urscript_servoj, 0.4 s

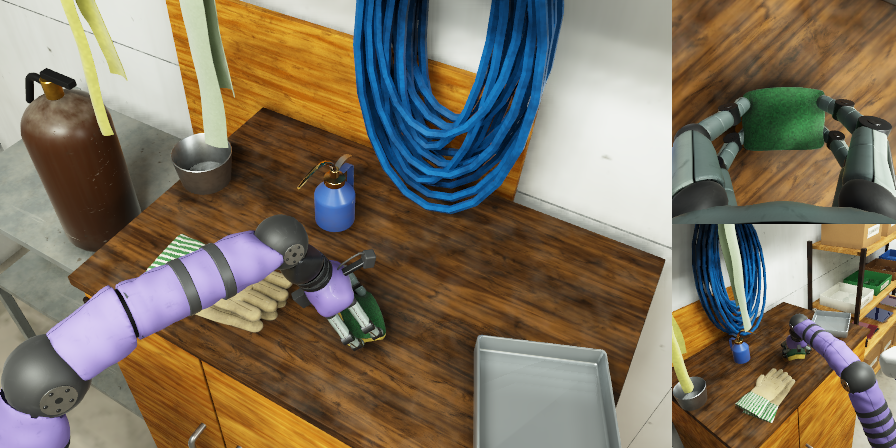R joints 5 27 -20 67 -1 60 112, 654 -237 1241, 35 -32 -88, -67 -74 0, 71, tips 18 -44 146, 18 43 146, -18 43 147, -18 -44 147. Torso joints 581. Camera 100 -536 2119, 59 36 -72, 52 -85 -1
servoj([0.0897, 0.4758, -0.3456, 1.1737, -0.0183, 1.0518, 1.9494])
rq_move(112)
set_thumb([0.018, -0.044, 0.146])
set_index([0.018, 0.043, 0.146])
set_middle([-0.018, 0.043, 0.147])
set_ring([-0.018, -0.044, 0.147])
set_torso([0.581])

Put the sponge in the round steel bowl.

servoj([-0.0016, 0.4954, -0.3528, 1.1470, -0.0534, 1.0836, 2.0474])
rq_move(117)
set_thumb([0.019, -0.042, 0.146])
set_index([0.018, 0.042, 0.147])
set_middle([-0.018, 0.038, 0.147])
set_ring([-0.018, -0.038, 0.147])
